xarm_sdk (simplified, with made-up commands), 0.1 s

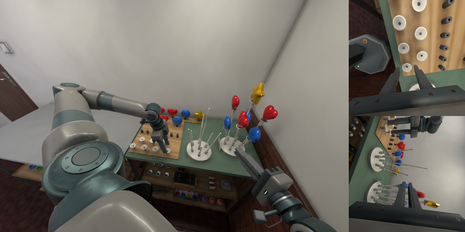R 500 86 240, 52 84 -12, 6 10 99, 9. L 375 409 76, 12 -16 -98, 81 59 0, 50. Base. Head 46 38. Camera 113 65 651, 54 57 -62, 72 -69 0
right.set_servo_cartesian([499.5, 86.0, 239.8, 96.9, -0.1, 148.3])
right.set_gripper_position(63)
left.set_servo_cartesian([374.6, 408.5, 75.9, 179.8, 11.6, 126.3])
left.set_gripper_position(330)
base.move(0.0, 0.0, 0.0)
head.move(46.2, 38.0)

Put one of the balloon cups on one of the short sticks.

right.set_servo_cartesian([499.5, 86.3, 239.8, 96.9, -0.1, 148.3])
right.set_gripper_position(65)
left.set_servo_cartesian([375.4, 407.9, 72.0, 179.8, 11.6, 126.2])
head.move(46.0, 38.0)
